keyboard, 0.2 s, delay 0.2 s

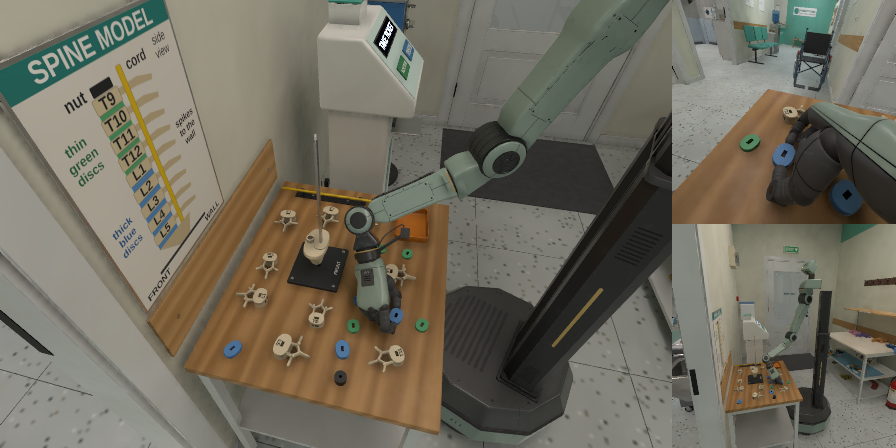R 143 823 492, 46 87 -15, -27 -3 -96, 24, tips 23 26 129, 22 86 131, 8 53 81, -14 49 72. Base. Camera 825, -1 71 71, 100 1 0

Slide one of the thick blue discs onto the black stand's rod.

> r18 x3
